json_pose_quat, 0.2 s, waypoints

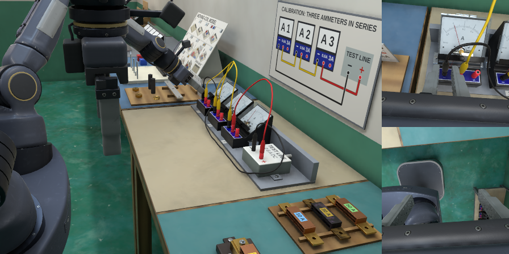R 259 -281 283, 0 0 -100, 0 -100 0, 110. L 627 437 84, 75 1 -66, 1 -100 0, 20. Base. Camera 234 -734 479, 27 87 -40, 96 -28 3
{"right": {"position": [0.259, -0.281, 0.283], "rotation": [0.000, -1.000, 0.000, 0.001], "gripper": 0.110}, "left": {"position": [0.627, 0.437, 0.084], "rotation": [0.003, -0.911, -0.001, -0.412], "gripper": 0.020}, "base": [0.000, 0.000, 0.000]}

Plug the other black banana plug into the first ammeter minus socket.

{"left": {"position": [0.614, 0.437, 0.096]}}
